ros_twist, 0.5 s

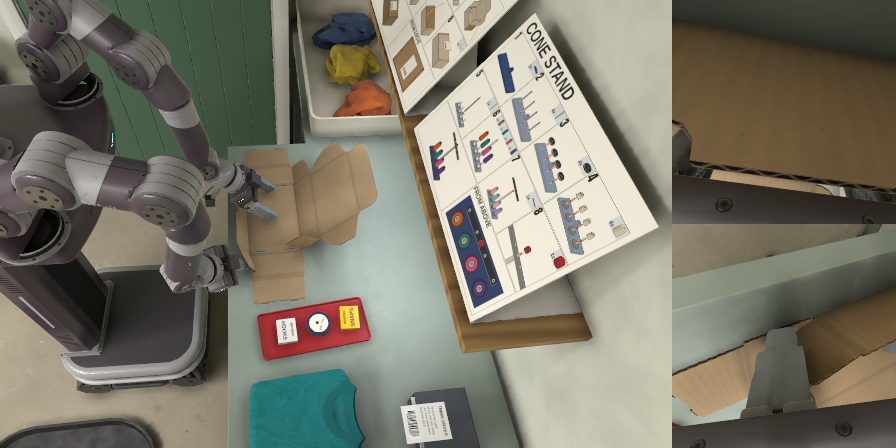R 412 -138 31, 45 46 -77, -28 89 37, 0. L 484 57 21, 65 3 -76, -5 100 0, 80. Base. Camera 509 -706 1075, 11 54 -83, 99 -10 7

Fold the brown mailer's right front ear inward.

right_twist: {linear: {x: 0.082, y: 0.090, z: 0.025}, angular: {x: 0.00, y: 0.00, z: 0.00}}
right_gripper: {position: 0.000}
left_twist: {linear: {x: 0.000, y: -0.001, z: 0.000}, angular: {x: 0.00, y: 0.00, z: 0.00}}
left_gripper: {position: 0.080}
cmd_vel: {linear: {x: 0.000, y: 0.000}, angular: {z: 0.000}}
